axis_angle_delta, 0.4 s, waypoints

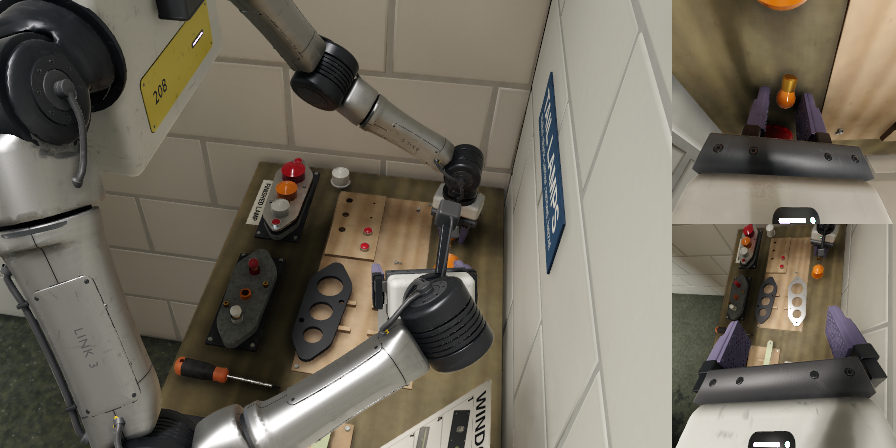R 407 -102 379, -21 80 -56, 97 25 -1, 94. L 457 367 13, 0 0 -100, -97 24 0, 34. Camera 423 -656 1010, -15 70 -70, 98 20 -1

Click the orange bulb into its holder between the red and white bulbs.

right position: 0.0 0.0 0.0
left position: 0.0 0.1 -0.4; rotation: 0.06 -0.23 0.97 0.5; gripper: 0.0
